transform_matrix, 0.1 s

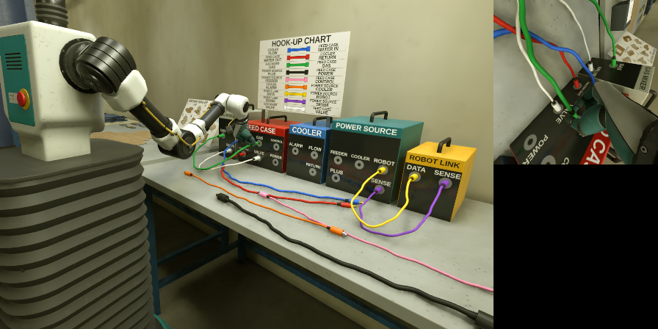R 691 -183 120, 60 -43 -68, 27 90 -34, 3, tips 15 34 124, 16 60 126, 7 45 62, -10 43 56, -22 42 50. Base. Camera -379 -811 377, 82 50 -28, 53 -85 3
matrix: -0.755 0.267 0.599 0.691 -0.021 0.903 -0.429 -0.183 -0.655 -0.336 -0.676 0.120; gripper: 0.003; thumb: 0.015 0.034 0.124; index: 0.016 0.060 0.126; middle: 0.007 0.045 0.062; ring: -0.010 0.043 0.056; little: -0.022 0.042 0.050
base: 0.000 0.000 0.000

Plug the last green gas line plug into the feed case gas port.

matrix: -0.753 0.285 0.593 0.701 -0.010 0.896 -0.443 -0.184 -0.658 -0.340 -0.672 0.120; gripper: 0.000; thumb: 0.016 0.050 0.119; index: 0.018 0.043 0.119; middle: 0.007 0.045 0.063
base: 0.000 0.000 -0.001
